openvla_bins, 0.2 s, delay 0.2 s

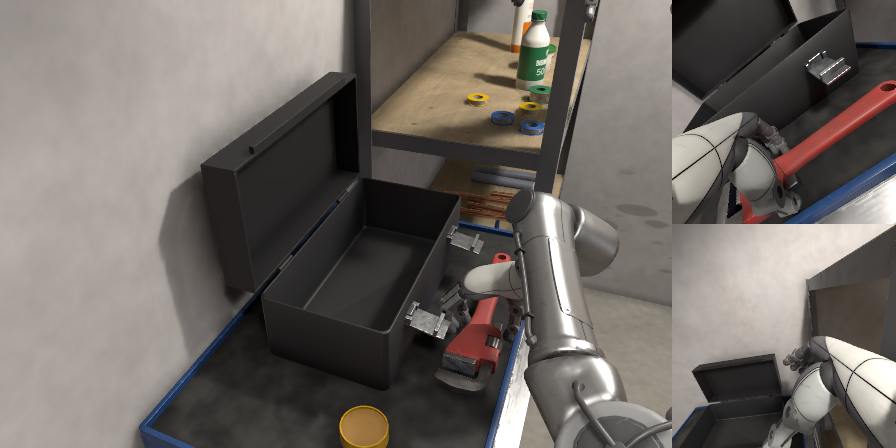R 342 -353 873, -54 84 1, -72 -47 50, 104, tips 9 -10 133, 25 112 135, 7 113 135, -11 113 131. L 238 163 890, 5 83 55, 90 20 -38, 60, tips 12 -11 134, 25 -79 135, 6 -95 135, -11 -95 131. Camera 1624, -5 -83 -55

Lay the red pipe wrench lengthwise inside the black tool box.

128 128 128 128 128 128 255 128 128 128 128 128 128 128 128 128 128 128 128 127 99 110 128 128 128 112 128 127 128 128 128 128 128 128 128 128 128 128
